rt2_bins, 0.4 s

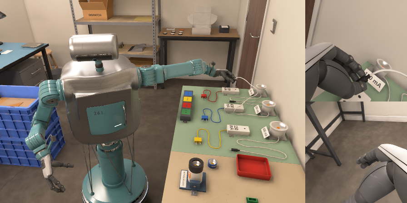R 357 -241 747, 15 72 -68, 87 -43 -26, 96, tips 15 -12 123, 21 106 124, 4 106 125. L 10 878 883, 84 37 -41, 42 -91 4, 7, tips 15 -35 124, 24 -57 125, 7 -59 125. Base. Camera 1236 -106 1591, -82 27 -50, 33 94 -3

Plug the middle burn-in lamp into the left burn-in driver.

0 128 128 128 128 128 128 0 128 128 128 128 128 128 128 128 128 139 132 120 141 82 130 255 128 128 128 128 128 128 128 128 128 128 128 128
